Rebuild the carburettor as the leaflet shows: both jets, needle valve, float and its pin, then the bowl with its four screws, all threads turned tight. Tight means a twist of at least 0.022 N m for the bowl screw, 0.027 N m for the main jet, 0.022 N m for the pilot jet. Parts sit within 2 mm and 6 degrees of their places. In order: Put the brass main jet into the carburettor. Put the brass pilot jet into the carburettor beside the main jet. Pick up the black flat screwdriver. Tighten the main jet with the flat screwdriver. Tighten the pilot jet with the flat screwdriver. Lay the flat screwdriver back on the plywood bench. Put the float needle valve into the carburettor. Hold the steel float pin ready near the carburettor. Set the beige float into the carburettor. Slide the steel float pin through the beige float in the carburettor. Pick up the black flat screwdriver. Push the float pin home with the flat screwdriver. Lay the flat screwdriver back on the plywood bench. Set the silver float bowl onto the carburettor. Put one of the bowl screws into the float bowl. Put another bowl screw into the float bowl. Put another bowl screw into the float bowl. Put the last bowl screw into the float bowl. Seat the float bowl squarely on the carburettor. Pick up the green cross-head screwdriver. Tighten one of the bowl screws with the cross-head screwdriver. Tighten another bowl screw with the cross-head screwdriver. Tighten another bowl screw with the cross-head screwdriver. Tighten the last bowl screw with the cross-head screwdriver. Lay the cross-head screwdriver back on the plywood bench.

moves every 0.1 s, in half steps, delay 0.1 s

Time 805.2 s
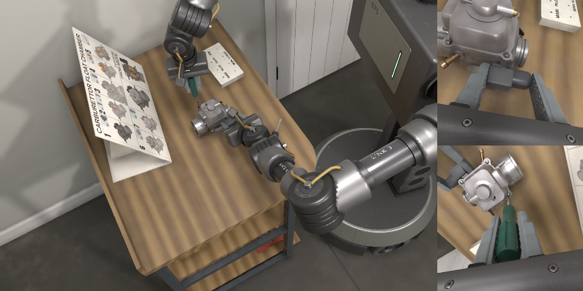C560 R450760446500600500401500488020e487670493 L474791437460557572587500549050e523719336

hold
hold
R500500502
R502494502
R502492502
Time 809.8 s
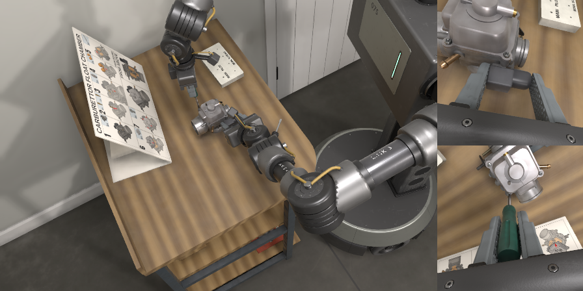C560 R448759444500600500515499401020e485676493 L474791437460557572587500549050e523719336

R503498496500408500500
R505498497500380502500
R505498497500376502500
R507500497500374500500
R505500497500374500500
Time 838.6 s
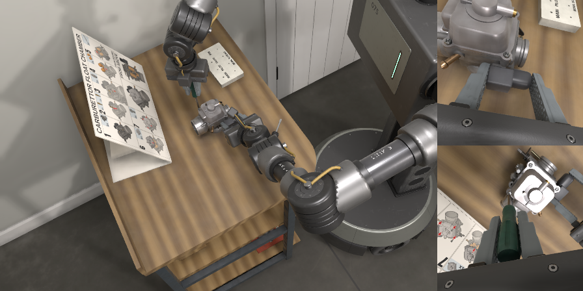C560 R450760443500600500600500492020e487671490 L474791437460557572587500549050e523719336

R508498503500374500500e499500508
R505498505500374500500e501496506
R505500505500374500500e501496506
R503500507500372500500e501496508
R503500507500372500500e500500512
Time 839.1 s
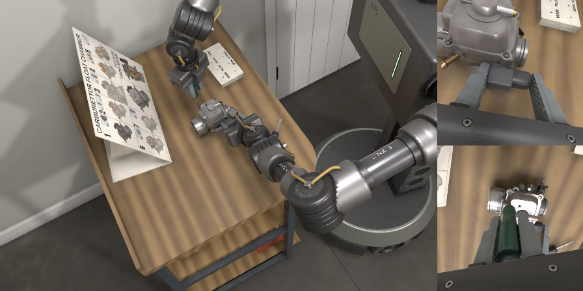C560 R451760444500600500545500589020e487670492 L474791437460557572587500549050e523719336

R501500508500372500500
R501500506500374500500e499502508
R499498506500374500500e497504508
R497500506498374500500
R495500507498372500500e499500504
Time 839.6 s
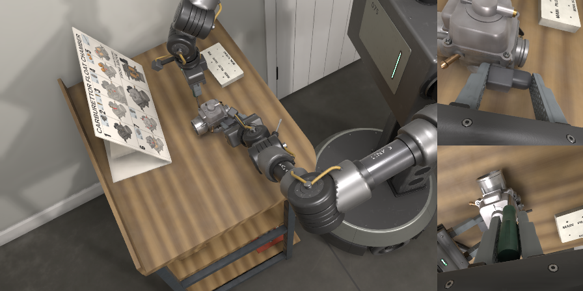C560 R451760445500600500443500582020e487669493 L474791437460557572587500549050e523719336

R495500505500374500500e497506504
R493500503500374500500
R492500501500374500500e501500496
R492498499500380500500e501502496
R496500499500420500500
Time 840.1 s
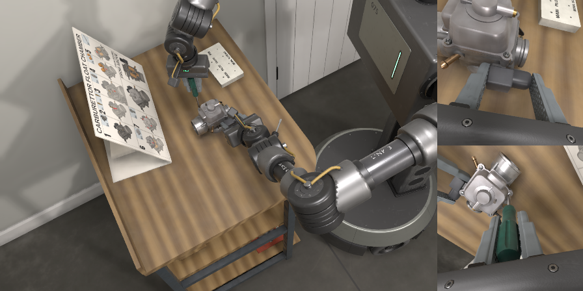C560 R450760446500600500400500490020e487670493 L474791437460557572587500549050e523719336

R498500500500464500500
hold
hold
R500502500
hold
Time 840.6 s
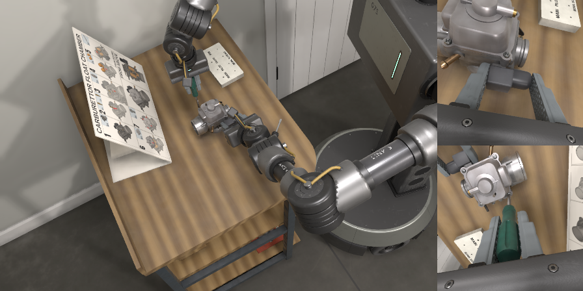C560 R449760446500600500406500465020e487670493 L474791437460557572587500549050e523719336

R500506500
R500508500
R502508500
hold
hold
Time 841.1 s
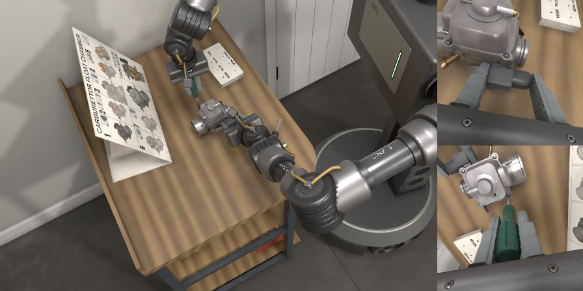C560 R449761446500600500406500466020e487671492 L474791437460557572587500549050e523719336

hold
R502504500500546500500
R506506501500594500500
R508506501498626500500
R506506499498630500500
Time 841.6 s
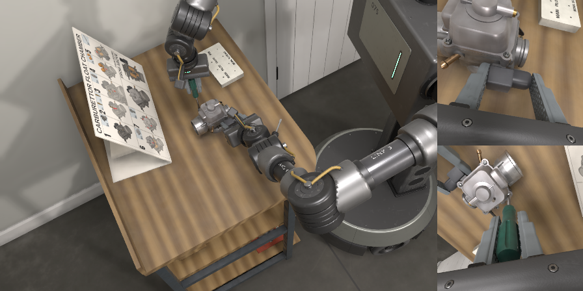C560 R450761446499600500401499514020e486673494 L474791437460557572587500549050e523719336

R507506497498630498500e491520504
R505506495500628498500
R505506495500628500500e498504498
R505506493500628500500e500502500
R503506492498630500500e501500496
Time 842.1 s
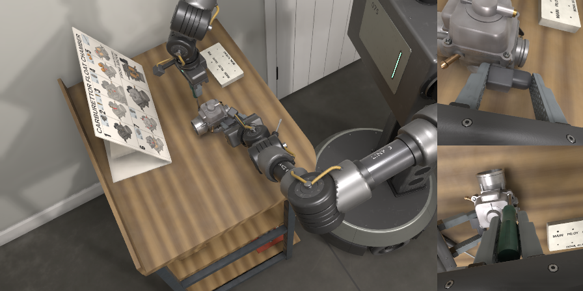C560 R451761445499600500465499594020e485676495 L474791437460557572587500549050e523719336

R501506492498628498500e499504494
R499506492498626498500e499504494
R497506491498628498500e499504492
R497506493500630500500e499506492
R495506493498628500500e497508491
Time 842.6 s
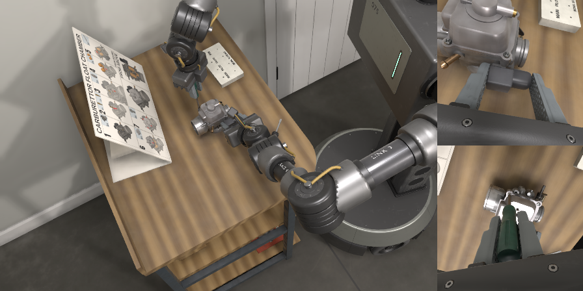C560 R451761443500600500566500575020e485676493 L474791437460557572587500549050e523719336

R495506495498628500500e497508495
R492506497498628500500e496510497
R492506499498628500500e498506500
R492506501498630500500e498502498
R494506501500628500500e499504504
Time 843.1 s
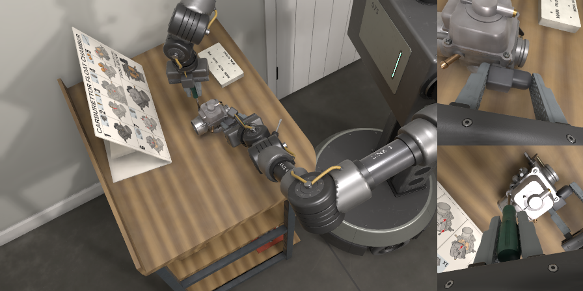C560 R450761443500600500599500489020e485677492 L474791437460557572587500549050e523719336

R493506503500628500500e498506502
R495506503500628500500e497508506
R495506505500622500500e499502506
R497506504500582500500
hold
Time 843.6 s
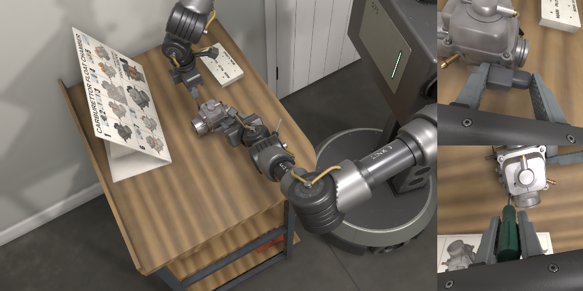C560 R448761444500600500538500407020e485677492 L474791437460557572587500549050e523719336

R500506500500508500500
R500504500
R500500500
R500494500
R500490500
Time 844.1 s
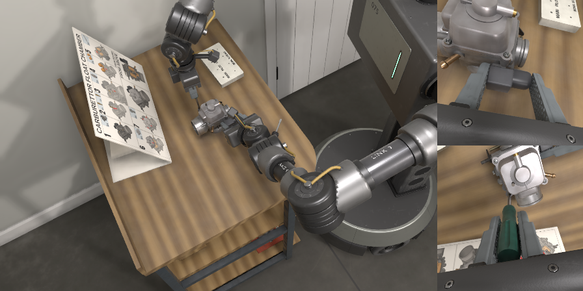C560 R448761444500600500535500406020e485677492 L474791437460557572587500549050e523719336

R500490500498492500500
R502496498498452500500
R503498496500408500500
R505500495500380500500
R505498495500376502500
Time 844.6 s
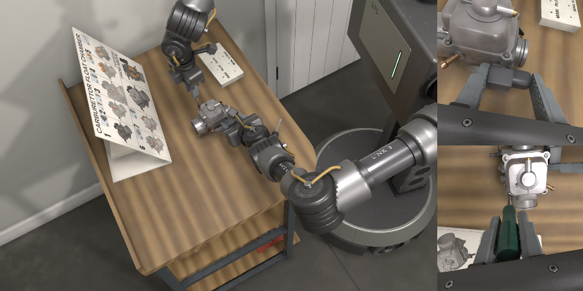C560 R449760443500600500568500427020e485675492 L474791437460557572587500549050e523719336

R507500497500372500500
R506498499500374500500
R508498499500374500500e504490501
R508500501500374500500e501496506
R506500503500372500500e499502508
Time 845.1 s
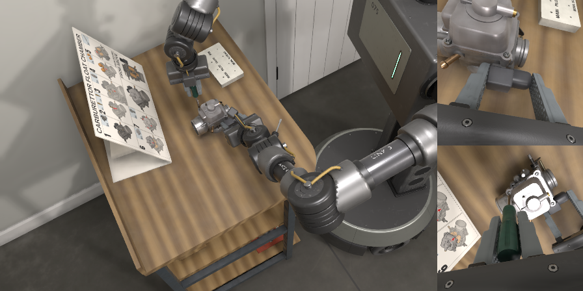C560 R450760443500600500597500524020e488670490 L474791437460557572587500549050e523719336

R505500505500372500500
R505498505498374500500e503492509
R505498507500372500500e500496510
R501500506500374500500e496506511
R501502506500372500500
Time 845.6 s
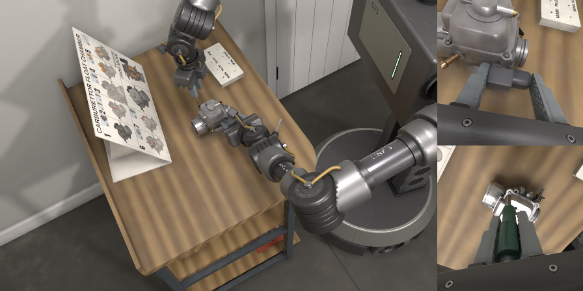C560 R451760444500600500514500599020e487670492 L474791437460557572587500549050e523719336

R499500506500374500500e501498506
R499498508500374500500e501498508
R497500508500374500500e499502508
R495500505500374500500e499500504
R493500503500372500500e497504504
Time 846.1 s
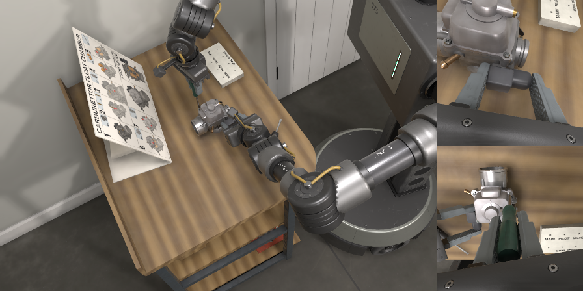C560 R451760446500600500420500560020e487669493 L474791437460557572587500549050e523719336

R493500503500372500500e498504502
R493500503500372500500e498504500
R494498501500382500500
R496498499500420500500
hold
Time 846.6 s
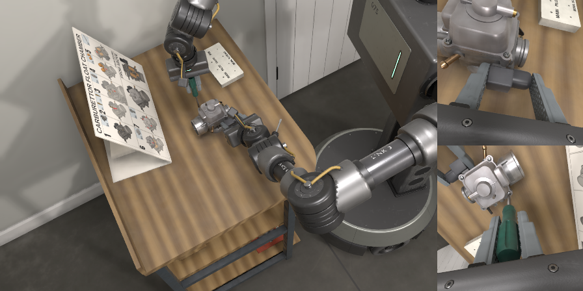C560 R449760446500600500405500468020e488669493 L474791437460557572587500549050e523719336

R500502498
R500502500500500500500
R500502500
R500502500
R500506500
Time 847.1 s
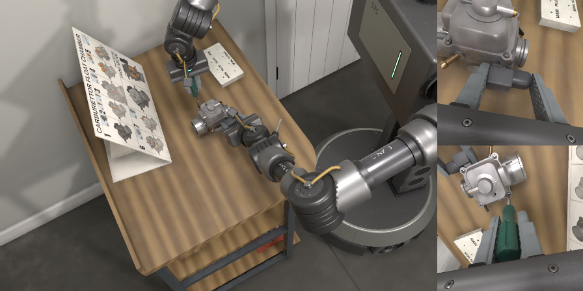C560 R449760446500600500406500466020e488669492 L474791437460557572587500549050e523719336

R500510500
hold
hold
R504504501500546500500
R506506501500594500500
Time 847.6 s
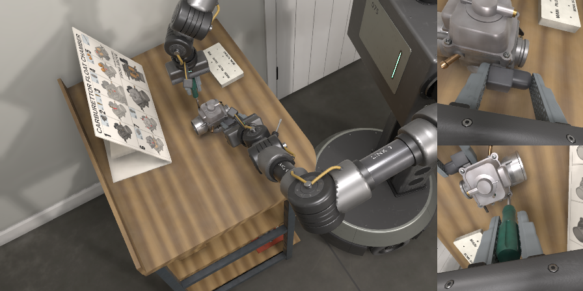C560 R449761446500600500406500467020e487670492 L474791437460557572587500549050e523719336

R506506501498624500500
R506506499498628498500
R507506497498628498500
R507506495500630498500e493518503
R505506495500630500500e500502500
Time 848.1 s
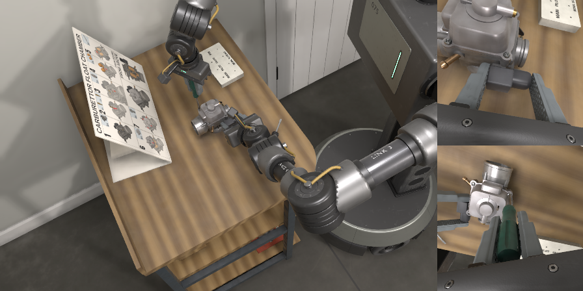C560 R451761446500600500429500570020e484676495 L474791437460557572587500549050e523719336

R503506492500630500500
R503506492500628500500e499504494
R501506492498628498500e499504496
R499506494498628500500e501500496
R497506493498628500500e499504492
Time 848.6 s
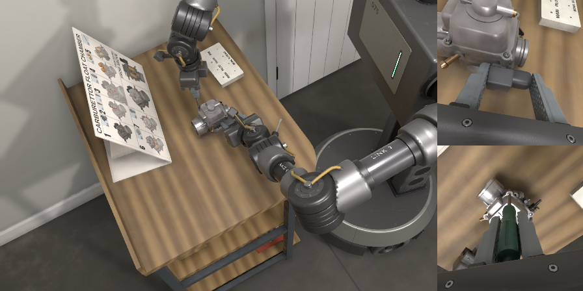C560 R451761444500600500528500596020e485676494 L474791437460557572587500549050e523719336

R497506493500628498500e499506492
R495506495498630498500e499504494
R495506495500628500500e499506494
R494506497500630500500e499508496
R492506499500628500500e499506496
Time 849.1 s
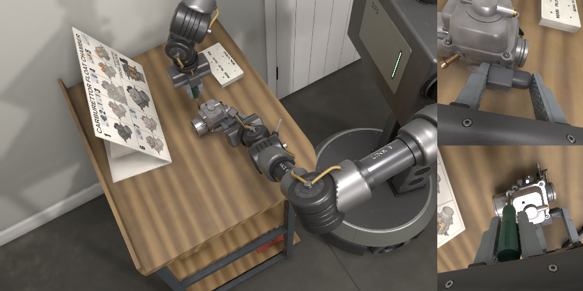C560 R450761443500600500595500531020e485676492 L474791437460557572587500549050e523719336

R492504501498628500500e498506500
R493504503498630500500e498504502
R493504503500630500500e500502502
R495504505500628500500
R495504505500620500500e495510505
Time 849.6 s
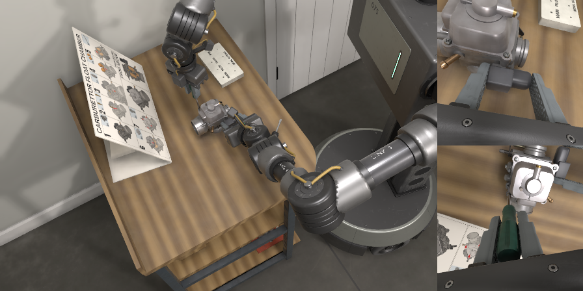C560 R449761443500600500566500425020e485677492 L474791437460557572587500549050e523719336

R497504504500582500500
R498504502498538500500
hold
R500504500
R500498500e504488499
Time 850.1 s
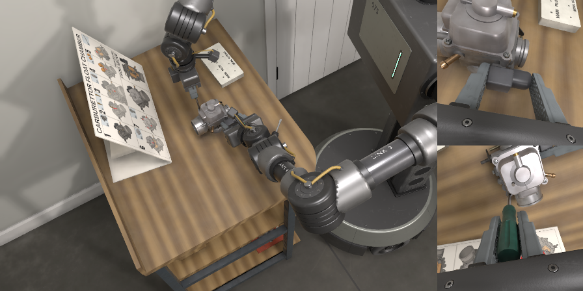C560 R448761444500600500534500406020e484678492 L474791437460557572587500549050e523719336

R500492500
R500490500
R500492500500492500500
R500496498500452500500
R503498494500408500500
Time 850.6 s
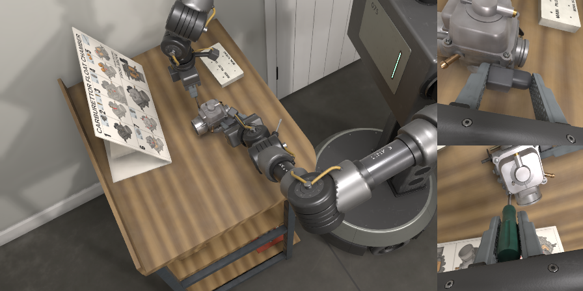C560 R448760444500600500544499410020e485675492 L474791437460557572587500549050e523719336

R505498495500380500500
R507498495500374500500
R507500497500374500500
R507500497500372502500e509482497
R506500501500374502500e501494504
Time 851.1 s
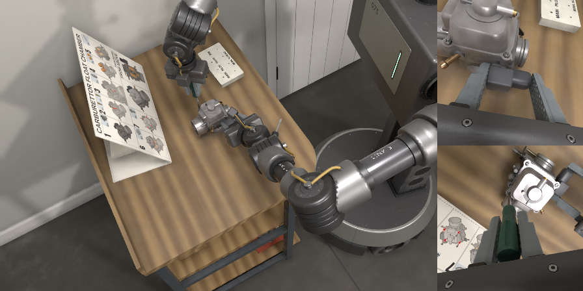C560 R450760443500600500598500483020e487671490 L474791437460557572587500549050e523719336

R506498501500374500500e501498508
R506498503500374500500
R508500503500374500500e501496506
R507500505500374500500e499498508
R505500507500374500500e498500510
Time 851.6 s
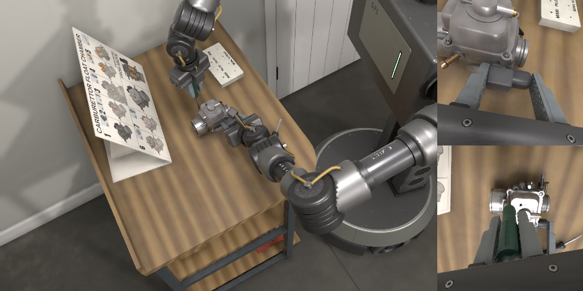C560 R451760443500600500563500577020e488669491 L474791437460557572587500549050e523719336

R501500508500372500500e499500508
R501500508500374500500e499502508
R499500506500374500500e501498506
R499498506500374500500e501496504
R497498506500374500500e499498504
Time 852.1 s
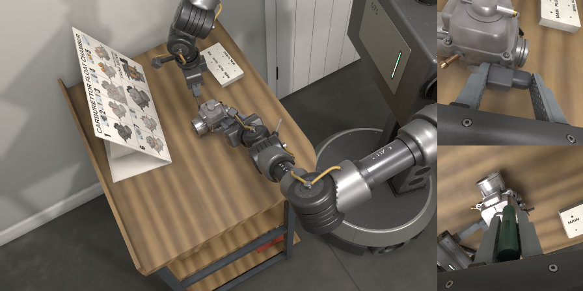C560 R451760445500600500462500592020e487670493 L474791437460557572587500549050e523719336

R495500505500374500500e499500504
R493500505500374500500e498504502
R493500503500372500500e500502500
R493500503500372500500e498504500
R494500501500380500500e498504498
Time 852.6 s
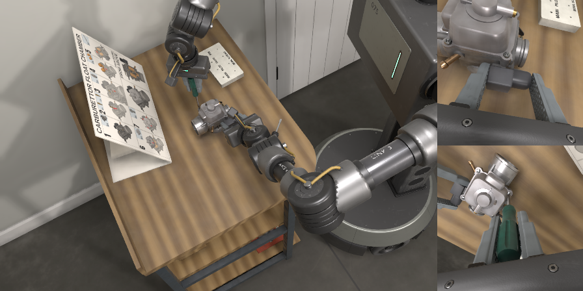C560 R450760446500600500400500500020e487670493 L474791437460557572587500549050e523719336

R496500499500422500500
R498500500500464500500
hold
R500500500e495510503
Re495510503
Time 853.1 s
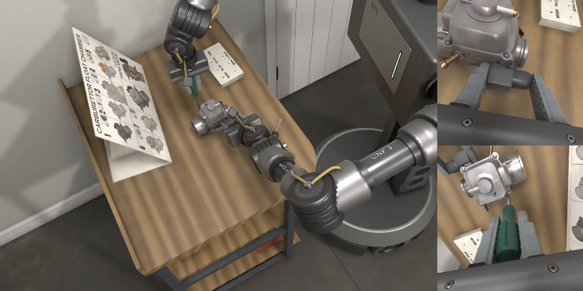C560 R449760446500600500406500465020e487670493 L474791437460557572587500549050e523719336

R500504500
R500506500
R500510500
hold
hold
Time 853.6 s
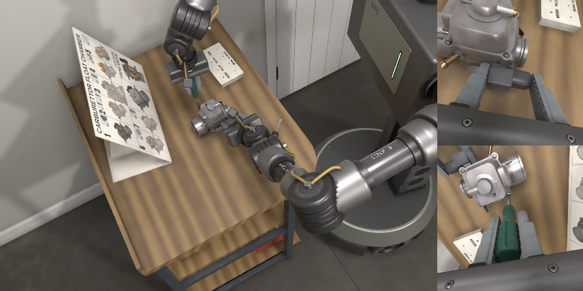C560 R449761446500600500406500465020e486672493 L474791437460557572587500549050e523719336

hold
R504502501500548500500
R506504501500594500500
R508504499500622500500
R506504499500628500500e493518507
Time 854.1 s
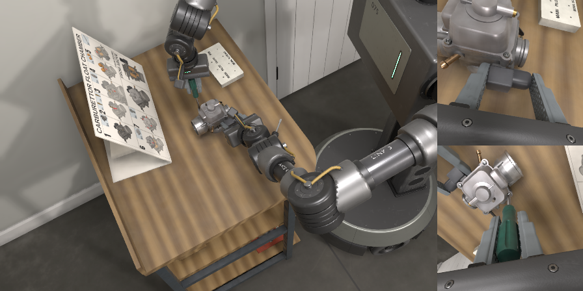C560 R450761446500600500401500514020e485675495 L474791437460557572587500549050e523719336

R507504497500630498500e495512503
R507504497498628498500e500500502
R505504495500628500500
R505504493500628500500e501502496
R501504492500628498500e501500492
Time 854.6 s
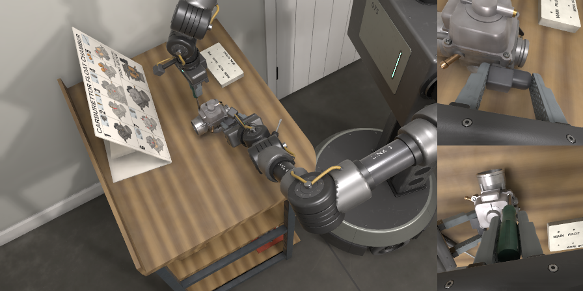C560 R451761445500600500455500589020e484676495 L474791437460557572587500549050e523719336

R501504492500628498500e501500492
R499504492500630500500e501500492
R499504494500628500500e499504494
R497504493498628500500e499504494
R495504495498628500500e497508493
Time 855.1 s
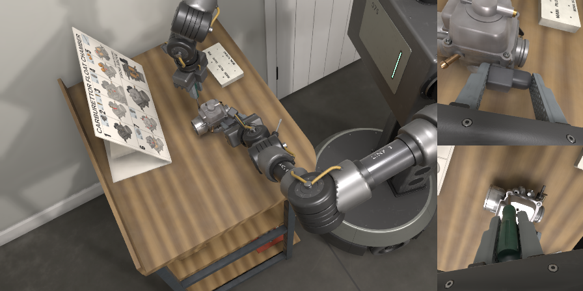C560 R451761444500600500557500582020e485676493 L474791437460557572587500549050e523719336

R495504495500626500500e499508494
R492504497500630500500e499504494
R492504499500628500500e501502494
R492504501498628500500e498504498
R493504503500628500500e500502500
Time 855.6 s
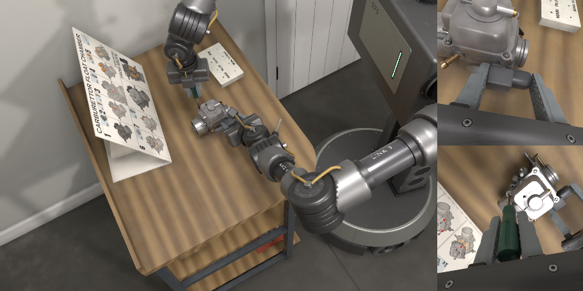C560 R450761443500600500598500479020e485677492 L474791437460557572587500549050e523719336

R493504503500628500500e498504502
R495504505500630500500e498504502
R495504505500622500500
R497504504500582500500
R498504502500536500500
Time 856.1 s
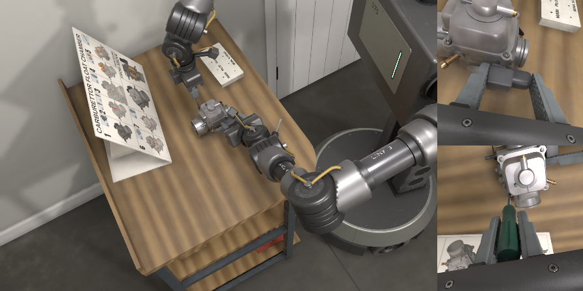C560 R448761444500600500538500407020e484678492 L474791437460557572587500549050e523719336

hold
R500502500
R500498500
R500492500
R500490500
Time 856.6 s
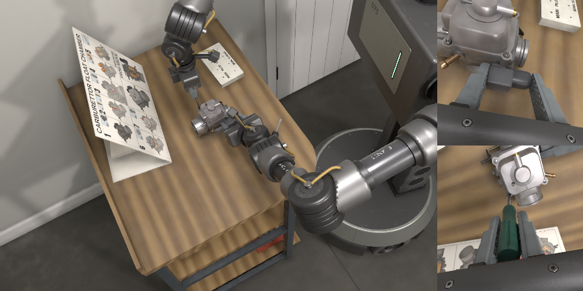C560 R448761444500600500534500406020e484678492 L474791437460557572587500549050e523719336

R500490500500492500500
R502494498500452500500e507482495
R503496494500408500500
R505498495500380500500
R505500495500374500500
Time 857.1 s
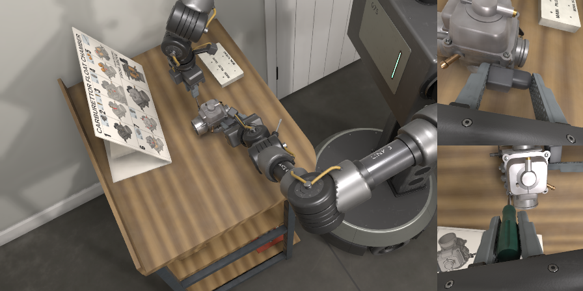C560 R449760443500600500568500427020e485675492 L474791437460557572587500549050e523719336

R507500497500374500500
R506500499500372500500
R506498501498374500500e506484501
R508500501500374500500e501494506
R506500503500374500500e501496506
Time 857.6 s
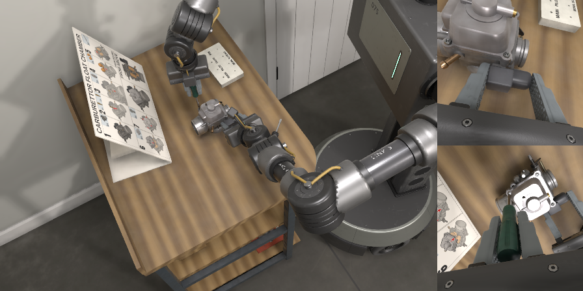C560 R450760443500600500597500525020e487670490 L474791437460557572587500549050e523719336

R506500503500374500500e501496506
R505500505500372500500e501496508
R505498507500372500500e500496510
R503498507500372500500e501498508
R501500506500374500500e501498508
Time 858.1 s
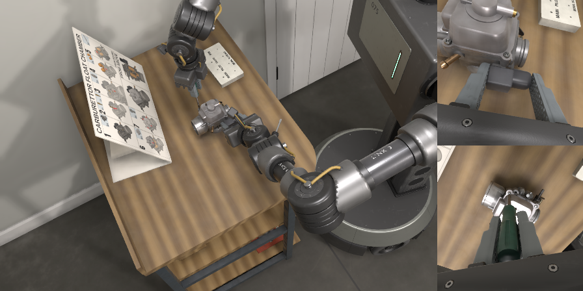C560 R452760444500600500515500599020e487669492 L474791437460557572587500549050e523719336

R499500506500372500500e501498506
R499500508500372500500e499498506
R497500508500374500500e499502506
R495500507500374500500e499502504
R493500505500372500500e500502502
